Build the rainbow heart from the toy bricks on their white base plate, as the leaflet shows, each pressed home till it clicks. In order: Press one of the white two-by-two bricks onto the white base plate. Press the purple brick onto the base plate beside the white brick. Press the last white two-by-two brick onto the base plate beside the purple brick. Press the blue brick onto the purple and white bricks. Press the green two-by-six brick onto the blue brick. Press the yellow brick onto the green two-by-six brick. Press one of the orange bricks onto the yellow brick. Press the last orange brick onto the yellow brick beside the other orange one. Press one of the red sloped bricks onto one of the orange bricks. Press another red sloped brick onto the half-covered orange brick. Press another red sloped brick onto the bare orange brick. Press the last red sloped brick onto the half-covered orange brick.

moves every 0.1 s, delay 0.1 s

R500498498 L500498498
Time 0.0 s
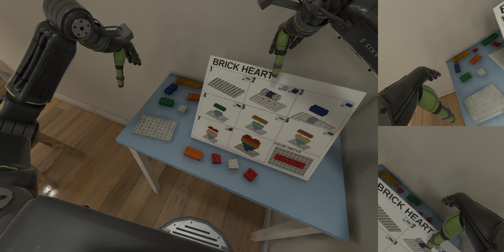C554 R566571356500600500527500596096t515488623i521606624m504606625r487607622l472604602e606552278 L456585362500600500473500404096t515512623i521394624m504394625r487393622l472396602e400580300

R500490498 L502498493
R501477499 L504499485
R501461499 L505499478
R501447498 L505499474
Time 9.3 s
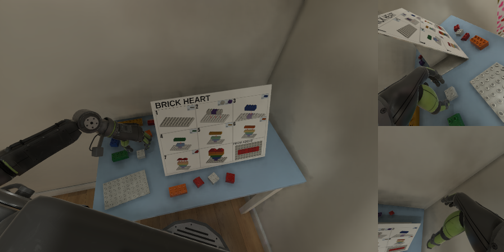C554 R567526356500600500527500596096t515488623i521606624m504606625r487607622l472604602e593524281 L453652328500600500404500472043t515482624i524424625m506424626r490460566l478461560e384590266

L501516498
L501508498
hold
hold
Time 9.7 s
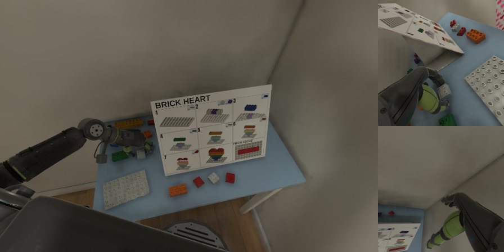C554 R567526356500600500527500596096t515488623i521606624m504606625r487607622l472604602e593524282 L453658328500600500404500473043t515482624i524424625m506424626r490460566l478461560e385592265

hold
L500500499t500494500i500505500m500505500
hold
L501500499i500505500m500506500
Lt500496500i500506500m500506500
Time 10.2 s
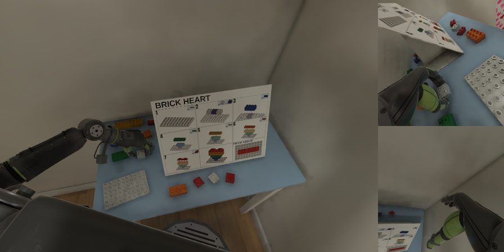C554 R567526356500600500527500596096t515488623i521606624m504606625r487607622l472604602e593524282 L453658328500600500404500473032t515477624i524429626m506429626r490460566l478461560e386593265

Lt500496500i500505500m500506500
Lt500499500i500506500m500506500
Lt500497499i499502499m500502499
L500497498t501491498i499503499m500503498r500500498l501499498
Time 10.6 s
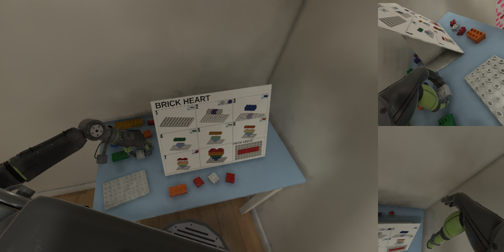C554 R567526356500600500527500596096t515488623i521606624m504606625r487607622l472604602e593524282 L453658328500600501404500473029t515477625i524433626m506434626r490460566l478461560e385593265

L500486493500502500500t501485496i499504498m500504497r500500497
L500475487500507500500m500505498l501500497
L500475479500518500500i499507498m500506498r500500497l501500497
L500482473500529501500m500507498r500500497
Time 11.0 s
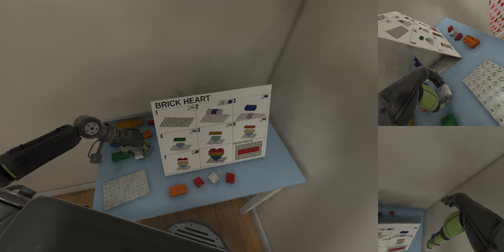C554 R567526356500600500527500596096t515488623i521606624m504606625r487607622l472604602e593524282 L453651322500600501401500486027t515474624i524432625m506433625r490460563l479461557e382586265

L500488473500534501500r500500497l500500498
L500491475499535500500r500500497l500500498
L500493476499535500500
L500494477499535500500r500499497l500499498
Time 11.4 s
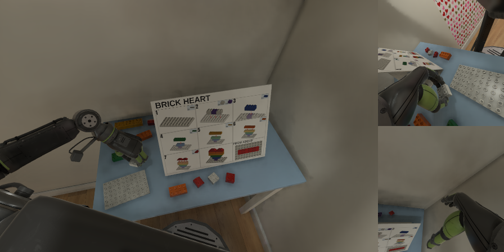C554 R567526356500600500527500596096t515488623i521606624m504606625r487607622l472604602e593524282 L452647312500600501407500537027t515475624i523433625m506433625r490460560l479460554e382585269

L500495476499535500500
L499496475500535500500
L499500474500534501500r500499498l500499498
L500505474500533501500
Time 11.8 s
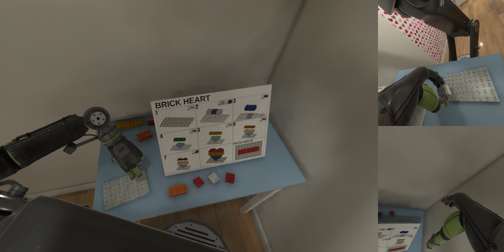C554 R567526356500600500527500596096t515488623i521606624m504606625r487607622l472604602e593524282 L451646301500600501439500579027t515475624i523433625m506433625r490459557l478459552e385587273

L501512481500526501500
L501516488499518500500i500506499r499498499
L500511494499510500500
hold
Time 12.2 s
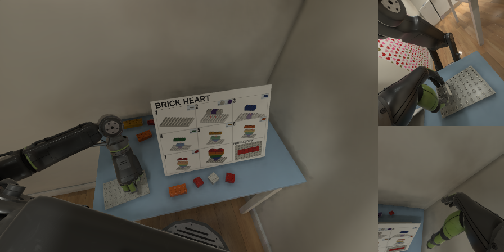C554 R567526356500600500527500596096t515488623i521606624m504606625r487607622l472604602e593524282 L451651295500600500465500594027t515475624i524433625m506433625r490457556l478459551e389592275

hold
hold
hold
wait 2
L501504501499501500500
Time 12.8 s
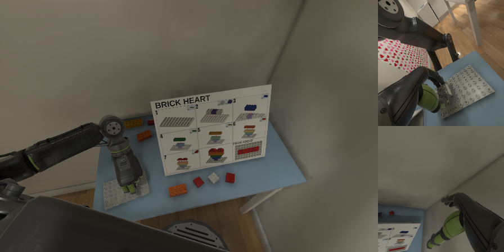C554 R566526356500600500527500596096t515488623i521606624m504606625r487607622l472604602e593524282 L451651295500600500465500594027t515475624i524433625m507433625r490457556l478459551e389592275

L502508501498502499500
L502508500498501499500
L501506500
hold
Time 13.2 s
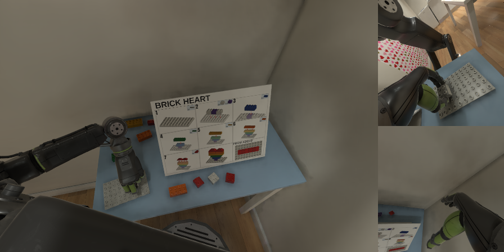C554 R567526356500600500527500596096t515488623i521606624m504606625r487607622l472604602e593524281 L451655296501600497467503594027t515475624i524433625m507433625r490457556l478459551e391595275

hold
hold
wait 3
L500500498501500501500
L501501498
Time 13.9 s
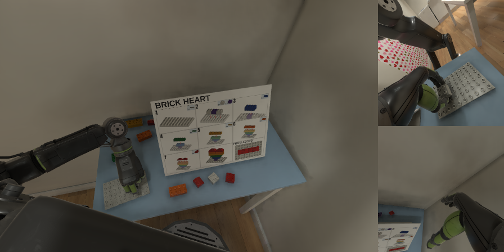C554 R567526356500600500527500596096t515488623i521606624m504606625r487607622l472604602e593524281 L451655296501600498467502594027t515475624i524433625m507433625r490457556l478459551e391595275

L501501498
L501501498
L501501498
L501502499
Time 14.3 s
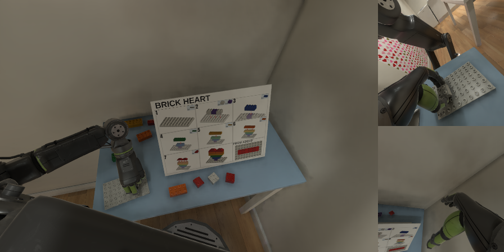C554 R567526356500600500527500596096t515488623i521606624m504606625r487607622l472604602e593524282 L452656296500600498467502594027t515475624i524433625m507433625r490457556l478459551e391595275

hold
L500501499
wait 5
L500504499t503480495i498510497m499510496r500500501
L500507499t504470490i498515495m499515494
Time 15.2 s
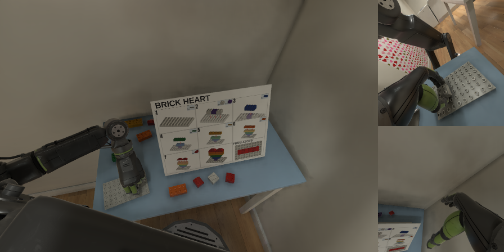C554 R566526356500600500527500596096t515488623i521606624m504606625r487607622l472604602e593524282 L451656296500600498467502594027t515475624i524433625m507433625r490457556l478459551e391595275

L500508499
L500508499r500500499
hold
Lt503470490
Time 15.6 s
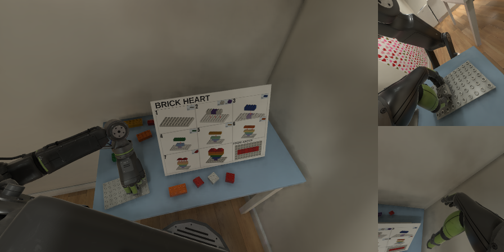C553 R566526356500600500527500596096t515488623i521606624m504606625r487607622l472604602e593524282 L451658296500600499467501594025t516474624i524434625m506434625r490457556l478459551e391596276

L500504499
L500501499
L500500499
hold
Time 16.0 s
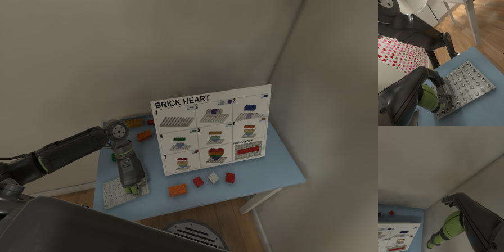C554 R567526356500600500527500596096t515488623i521606624m504606625r487607622l472604602e593524282 L452657296500600498467502594026t515474624i524434625m506434625r490457556l478459551e391595275

hold
hold
hold
hold
